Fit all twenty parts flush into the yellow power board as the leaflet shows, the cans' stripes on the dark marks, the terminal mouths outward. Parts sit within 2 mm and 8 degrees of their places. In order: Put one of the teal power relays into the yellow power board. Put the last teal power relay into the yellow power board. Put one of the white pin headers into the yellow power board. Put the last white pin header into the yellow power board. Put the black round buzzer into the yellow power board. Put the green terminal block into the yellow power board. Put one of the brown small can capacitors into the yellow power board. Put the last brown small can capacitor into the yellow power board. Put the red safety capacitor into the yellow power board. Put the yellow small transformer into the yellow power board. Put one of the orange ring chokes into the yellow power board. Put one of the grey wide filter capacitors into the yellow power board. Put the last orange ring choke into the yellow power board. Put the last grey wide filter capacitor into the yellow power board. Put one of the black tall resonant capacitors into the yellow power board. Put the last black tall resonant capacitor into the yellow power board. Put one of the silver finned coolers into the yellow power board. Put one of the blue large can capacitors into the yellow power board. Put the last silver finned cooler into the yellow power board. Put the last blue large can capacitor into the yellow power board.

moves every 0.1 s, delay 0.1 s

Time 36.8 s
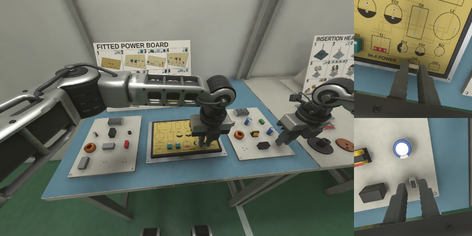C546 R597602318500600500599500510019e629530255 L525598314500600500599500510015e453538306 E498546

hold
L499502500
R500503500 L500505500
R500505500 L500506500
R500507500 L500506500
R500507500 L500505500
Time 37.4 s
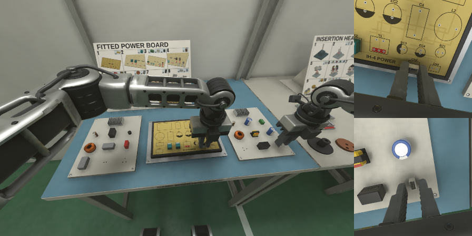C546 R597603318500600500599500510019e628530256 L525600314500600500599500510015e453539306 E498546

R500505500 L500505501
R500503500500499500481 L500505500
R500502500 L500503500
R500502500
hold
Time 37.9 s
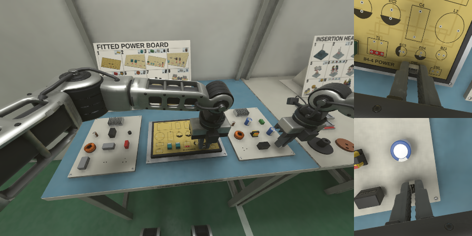C546 R597605318500600500599500511008e628531256 L525602315500600500599500510015e454540306 E498546

hold
hold
hold
L500500500
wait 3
L500500501500500500510
L500500501500500500505
hold
hold
R500501500
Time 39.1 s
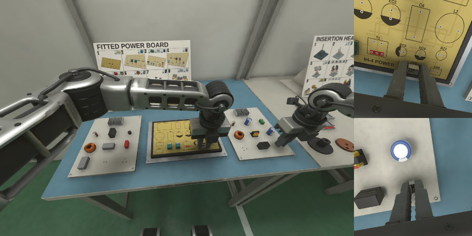C546 R597605318500600500599500511008e628531256 L525602315500600500599500510020e453540306 E498546

R500496500 L500499500
R499489499500501500500 L500496499
R495484499500504500500 L500492499
R490483500500507500500 L499490500
R482484500500513500500 L494491502
R473484499500519500500 L487493503
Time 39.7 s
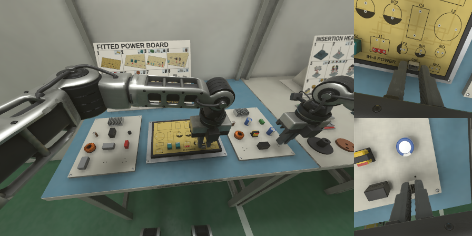C546 R595599318500600500600500505008e628530256 L524599314500600500599500510020e453538306 E498546

R464485499500525500500 L475494506
R459487498500529500500 L463495510500500500504
R457489498500531500500 L452496513
R457491498500531501500e488490527 L446498514
R457494498500531501500e485488529 L443500514
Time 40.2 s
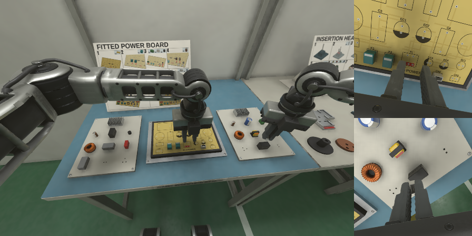C546 R576591317501600500591499460008e625527265 L509596319500600500599500510024e438536307 E498546

R457498498500531500500 L442502514
R457501498500531500500 L442503514
R457503498500531501500 L443503515
R458505498501531501500 L443505514
R459508498500530501500e472496530 L445507514
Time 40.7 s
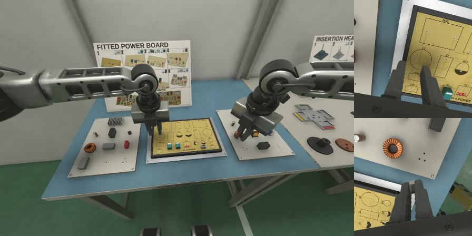C546 R553591316501600500555499416008e615523282 L478597326500600500599500510024e411536299 E498546

R463510499500527500500 L451508512
R470512499500522500500 L460509510
R480514499500515501500 L473508508
R489514500500509501500 L484507505
R496509500 L493504502
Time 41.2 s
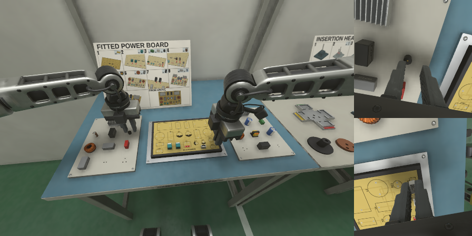C546 R535596315500600499514499401008e602523296 L454601332500600500600500510024e397537289 E498546

R498503500501501500500
hold
hold
R501503500 L500505500
R501505500 L500509500
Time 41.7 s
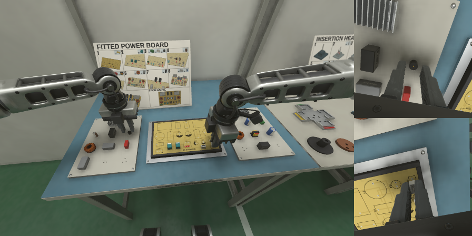C546 R534599315500600500510500401008e600524297 L452602333500600500599500510024e396537288 E498546

R500506500 L501509500
R500506500 L501505500500500500476
R500506500 L500503500
R500505500
hold
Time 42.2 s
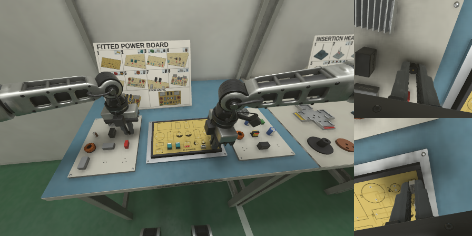C546 R534602315500600500510500401008e600525297 L452605333500600500599500510012e396539289 E498546

hold
hold
hold
R500500500
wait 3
R500500500500500500510
R500500500500500500505
hold
hold
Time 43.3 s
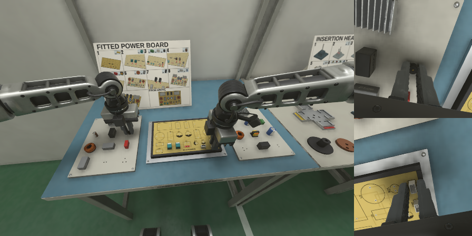C546 R534602315500600500510500401013e600525297 L452605333500600500599500510012e396539289 E498546

L500499500
R500498500 L500494500
R500495500 L502489500
R500492500 L507489499
R502490501 L515490498
R506489503 L526491497
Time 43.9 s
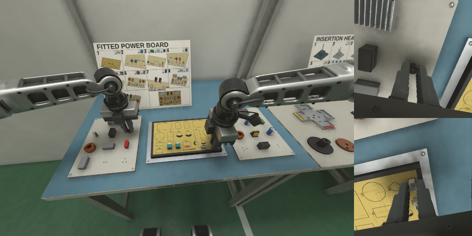C546 R534600315500600500510500401013e601524297 L453602333500600500599500510012e397537289 E498546

R513489507 L537491495
R523490513 L547491494
R532491517499500500520 L553492494
R541493521 L555493494
R546495525 L555493493
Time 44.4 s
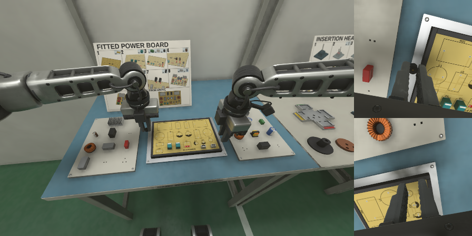C546 R543594320500600500510500401032e607523291 L474597330500600500599500510012e410536298 E498546

R548498526 L554494493
R547500526e514500483 L554496493
R547502525 L555498493
R548503525 L555499493
R548507525 L554499493
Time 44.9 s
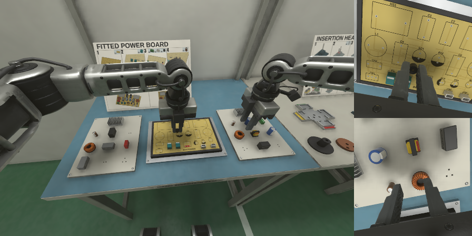C546 R569593334500600499510499401033e616524281 L504594326500600500599500510012e435536306 E498546

R545509524 L551501493
R539510521 L545502494
R531511517 L536504495
R520511512 L523505497
R511510506 L513505499
